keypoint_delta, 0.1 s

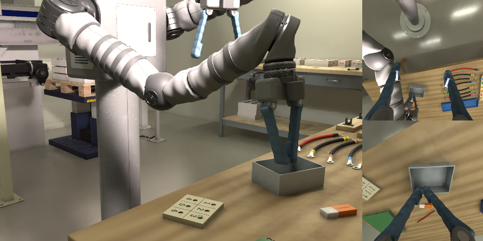R 214 230 698, 10 98 -15, 84 0 54, 5. L 103 34 1005, 0 100 0, 91 0 41, 124. Camera 299, 0 22 98, 100 -1 0

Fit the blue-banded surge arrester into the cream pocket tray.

R446494469504500505496500499 L500500500
